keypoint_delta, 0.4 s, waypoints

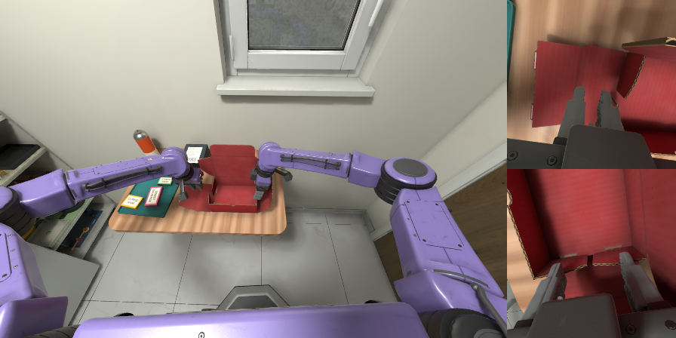R 17 603 396, -18 98 1, 4 0 100, 66. L -233 593 404, 6 97 23, 100 -5 -5, 18. Base. Camera 677, 0 77 64, 100 0 0

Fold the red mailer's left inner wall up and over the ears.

R499509501503500493503502502 L361547534571478439576503438 B500500500
